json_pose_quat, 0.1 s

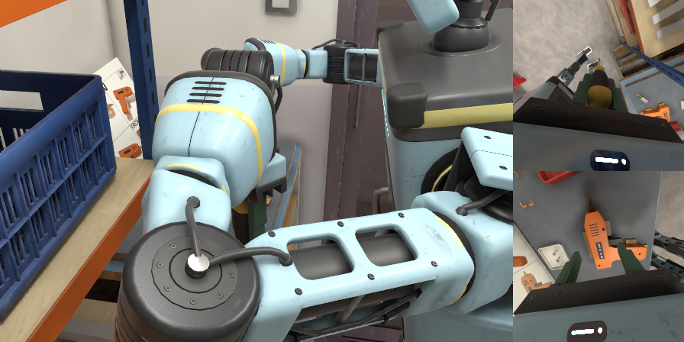R 445 -395 989, -1 0 -100, -100 3 1, 66. L 288 146 1154, -4 1 -100, 72 -70 -3, 29. Base. Camera 185 719 1571, 14 -86 -49, -99 -16 0
{"right": {"position": [0.445, -0.395, 0.989], "rotation": [0.003, 0.697, -0.717, -0.005], "gripper": 0.066}, "left": {"position": [0.288, 0.146, 1.154], "rotation": [0.012, -0.921, -0.389, 0.014], "gripper": 0.029}, "base": [0.000, 0.000, 0.000]}

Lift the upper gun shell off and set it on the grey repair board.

{"right": {"position": [0.445, -0.395, 0.983], "rotation": [0.003, 0.697, -0.717, -0.006]}, "left": {"gripper": 0.000}}
